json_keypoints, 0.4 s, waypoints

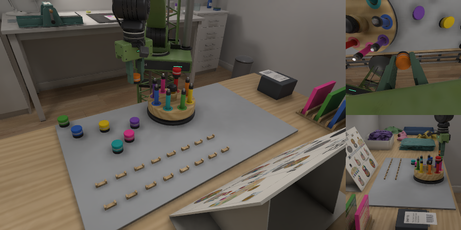R 735 -23 123, 0 0 -100, 70 -72 0, 30. Base. Camera 1386 93 442, -82 3 -57, -1 100 6
{"arm": {"points": [734.6, -22.2, 243.2, 717.5, -4.7, 123.1, 752.5, -40.6, 123.3]}, "base": [0.0, 0.0, 0.000]}

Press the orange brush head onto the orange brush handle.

{"arm": {"points": [721.6, 55.0, 295.7, 715.0, 62.2, 175.7, 729.2, 47.5, 175.8]}, "base": [0.1, -0.2, 0.000]}
